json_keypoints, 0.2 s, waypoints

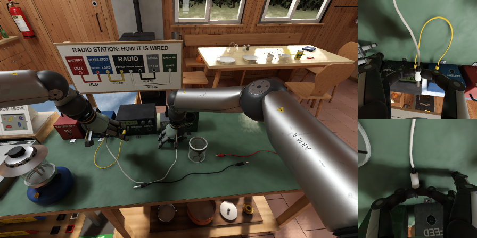R 679 -33 13, 18 6 -98, -5 100 5, 0, tips 0 -11 128, 23 78 145, 0 5 130, -23 78 146. L 625 249 143, 33 -12 -94, 10 99 -9, 7, tips 0 14 129, 23 -78 145, 0 -10 131, -23 -76 145. Base. Camera 141 -6 614, 77 -7 -64, -9 -100 0
{"right": {"points": [656.9, -39.8, 130.2, 679.5, -42.5, 12.0, 678.5, -22.6, 13.0], "thumb": [0.0, -11.3, 127.9], "index": [23.0, 78.4, 144.6], "middle": [0.0, 5.2, 129.8], "ring": [-23.0, 77.6, 145.6]}, "left": {"points": [585.0, 262.7, 255.7, 626.4, 262.3, 142.2, 623.6, 235.4, 144.5], "thumb": [0.0, 14.4, 128.8], "index": [23.0, -77.5, 145.5], "middle": [0.0, -10.4, 131.1], "ring": [-23.0, -76.4, 145.1]}, "base": [0.0, 0.0, 0.000]}

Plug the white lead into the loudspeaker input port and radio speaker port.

{"right": {"points": [658.9, -38.9, 121.5, 682.5, -41.8, 3.4, 681.5, -21.9, 4.4], "thumb": [0.0, -5.3, 123.9], "index": [23.0, 77.5, 145.0], "middle": [0.0, -5.8, 121.8], "ring": [-23.0, 77.5, 145.6]}, "left": {"points": [584.4, 262.8, 256.1, 625.3, 258.8, 143.0, 623.3, 239.0, 144.7], "thumb": [0.0, 6.3, 123.8], "index": [23.0, -77.4, 145.5], "middle": [0.0, 1.7, 124.7], "ring": [-23.0, -76.5, 145.1]}, "base": [0.2, 0.0, 0.000]}
